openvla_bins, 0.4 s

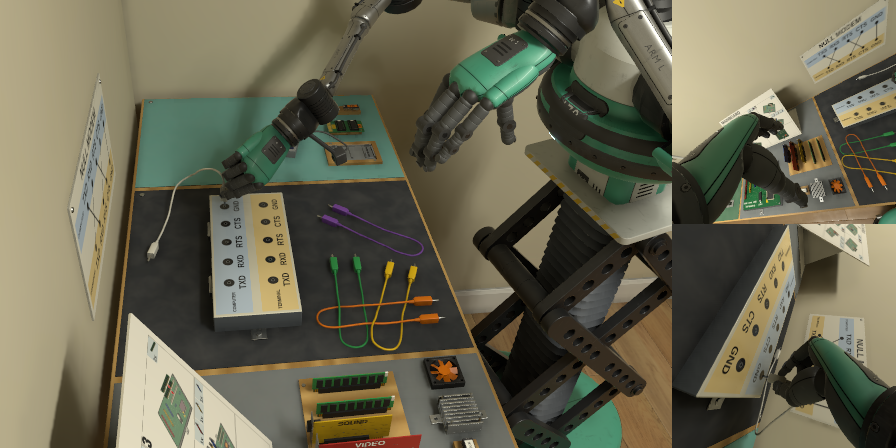R -192 -62 1230, -77 39 50, -18 62 -77, 0, tips 16 36 124, 16 58 125, 7 45 62, -10 43 56, -22 41 51. L 148 -93 794, -7 78 63, 93 -18 33, 96, tips 15 12 123, 21 -106 124, 4 -106 125, -13 -107 122, -28 -104 102. Base. Camera 1629, 7 -78 -63

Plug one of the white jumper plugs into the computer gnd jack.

128 131 130 128 128 128 0 128 128 128 128 128 128 128 128 128 128 128 128 128 128 128 128 128 128 128 128 128 255 128 128 128 128 128 128 128 128 128 128 128 128 128 128 128 128 128 128
